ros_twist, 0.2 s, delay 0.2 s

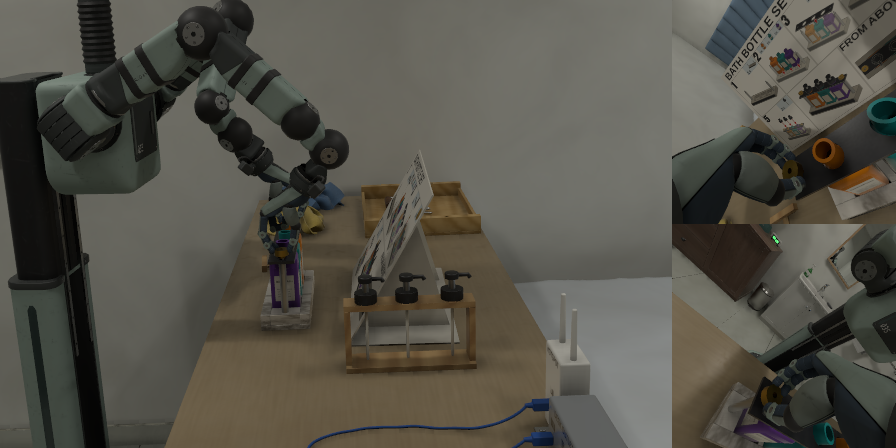R 439 -225 156, 1 0 -100, -99 14 -1, 17, tips 12 22 104, 20 53 105, 5 51 104, -8 34 52. L 417 3 153, -1 0 -100, -93 -38 1, 18, tips 13 -24 104, 20 -54 105, 5 -55 105, -8 -34 52. Base. Camera 726 -1743 603, -12 96 -26, 99 11 -5

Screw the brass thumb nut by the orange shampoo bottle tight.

right_twist: {linear: {x: 0.005, y: -0.003, z: -0.002}, angular: {x: -0.01, y: -0.01, z: -1.77}}
right_gripper: {position: 0.002}
right_thumb: {thumb_x: 0.000, thumb_y: 0.000, thumb_z: 0.000}
right_index: {index_x: 0.000, index_y: 0.000, index_z: 0.000}
right_middle: {middle_x: 0.000, middle_y: 0.000, middle_z: 0.000}
right_ring: {ring_x: 0.000, ring_y: 0.000, ring_z: -0.011}
left_twist: {linear: {x: -0.004, y: -0.004, z: -0.004}, angular: {x: -0.02, y: -0.02, z: -1.75}}
left_gripper: {position: 0.003}
left_thumb: {thumb_x: -0.005, thumb_y: -0.005, thumb_z: -0.001}
left_index: {index_x: -0.004, index_y: -0.005, index_z: 0.000}
left_middle: {middle_x: 0.000, middle_y: 0.000, middle_z: 0.000}
left_ring: {ring_x: 0.000, ring_y: 0.000, ring_z: 0.000}
cmd_vel: {linear: {x: 0.000, y: 0.000}, angular: {z: 0.00}}
